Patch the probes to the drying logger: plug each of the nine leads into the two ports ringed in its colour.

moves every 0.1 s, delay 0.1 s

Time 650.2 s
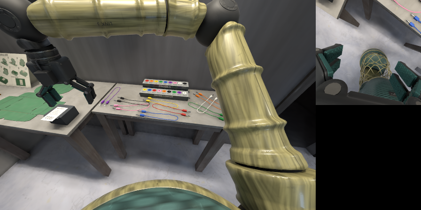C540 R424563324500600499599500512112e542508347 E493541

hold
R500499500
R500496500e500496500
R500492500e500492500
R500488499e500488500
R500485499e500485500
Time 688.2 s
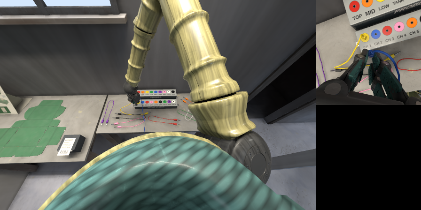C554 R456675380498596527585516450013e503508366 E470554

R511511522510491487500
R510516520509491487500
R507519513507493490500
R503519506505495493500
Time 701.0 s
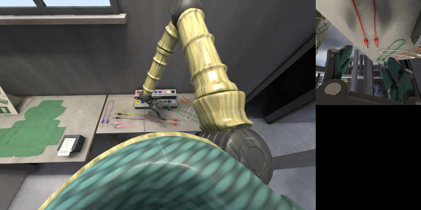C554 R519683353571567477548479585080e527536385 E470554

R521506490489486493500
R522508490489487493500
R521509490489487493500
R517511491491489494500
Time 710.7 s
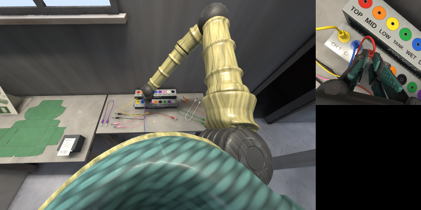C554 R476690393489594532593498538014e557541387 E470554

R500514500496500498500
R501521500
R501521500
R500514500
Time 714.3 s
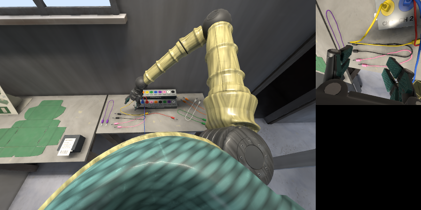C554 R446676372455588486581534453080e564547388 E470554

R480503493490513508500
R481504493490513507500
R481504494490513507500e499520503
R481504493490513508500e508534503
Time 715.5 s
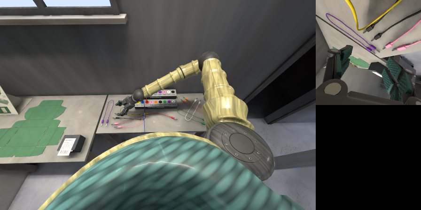C554 R422682363422562488529519406080e574595387 E470554

R486509496491513508500e511557482
R486512495491513507500e509561478
R488512496492512507500e508556477
R491513497494510506500e506550477
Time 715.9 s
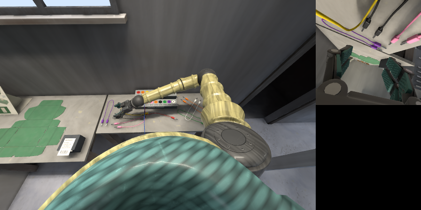C554 R415686361415552495509506401080e578618380 E470554

R494511498496506504500e505537481
Re503520489
R499502500500501501500
hold
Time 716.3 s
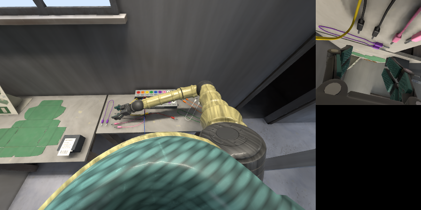C554 R413691361412547500500500400081e579632373 E470554

hold
R500499500
hold
R500499499
hold
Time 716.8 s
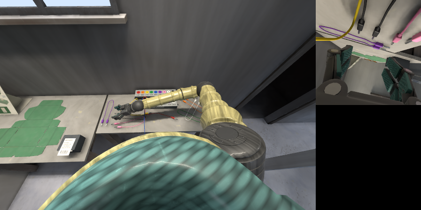C554 R413691361412547501499500400081e580633373 E470554

hold
hold
R499510499500500500460
R498520498500500500460
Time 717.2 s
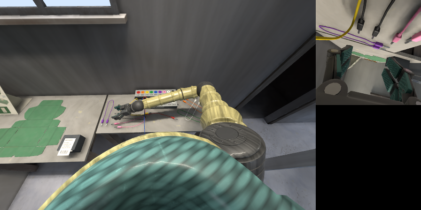C554 R413691361412547501499500400080e580633373 E470554

R498527498500500500460
R498528499500500500462
R499523499
R500515500
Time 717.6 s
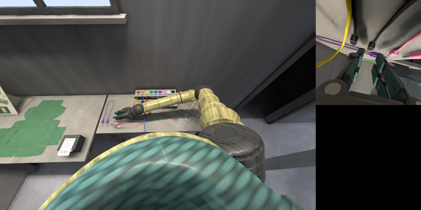C554 R412702360412547500499500400029e578639370 E470554

R500508500
R500505499
hold
hold
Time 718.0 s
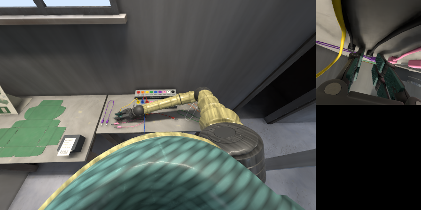C554 R412706360412547501499500400029e577642369 E470554

R500501499500500500471
hold
R500501500
hold
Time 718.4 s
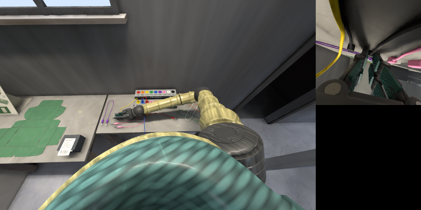C554 R412706360411546500499500400013e577642369 E470554

R501498500501500499500
R509487499
R520475497501499497500
R535473494503497493500
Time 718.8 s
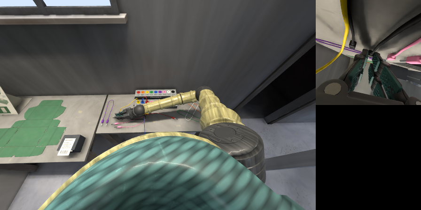C554 R415702359412548501499501400013e579641369 E470554

R546478492505494489500
R552483491506493486500
R553487491506493485500
R554491491507493485500
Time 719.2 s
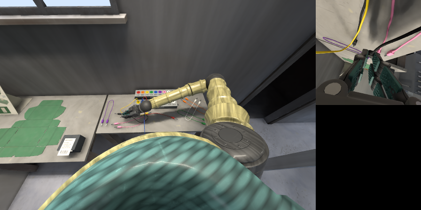C554 R435693356421561499507508401013e591619375 E470554

R554493491507492485500e524451503
R554494490506492484500e524457499
R555495491506493484500e525465494
R556497492507493484500
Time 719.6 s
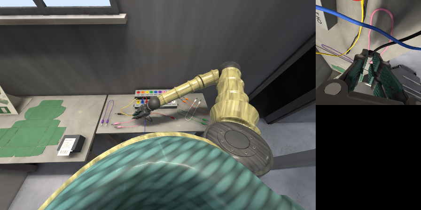C554 R458690352436577499520515403013e602599376 E470554

R556498493507493484500
R555498496507493484500
R557498499507493483500
R557498503507493483500e530484481
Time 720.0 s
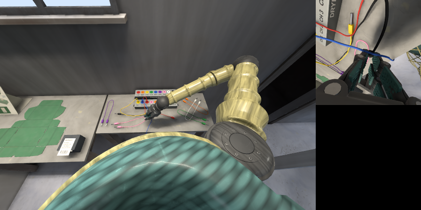C554 R483689350455589502534520408013e615587371 E470554

R556497506507493484500
R556497508506493484500
R556496509506494484500
R556494511506495484500
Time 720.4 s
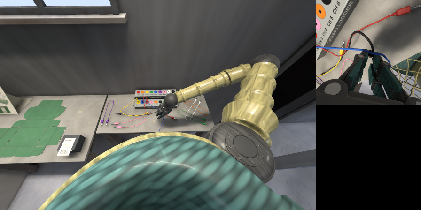C554 R507687354474596508549520415013e629581361 E470554

R553490513507495484500
R533485518507496483500
R510481524507496482500e481494519
R489481527508496482500
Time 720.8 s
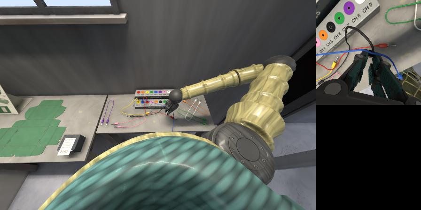C554 R521682363494598517562517423013e637578353 E470554

R477484526508495483500
R470488534508494484500
R467493542507493484500
R469500547507493485500e438492535
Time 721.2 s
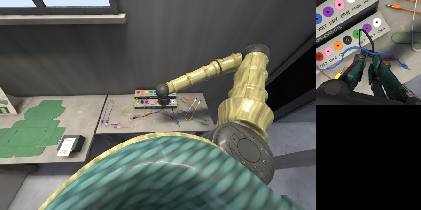C554 R512676376516595528571508431013e616573371 E470554

R473508546507494486500
R482518534506495490500
R490522520504496494500
R496514509
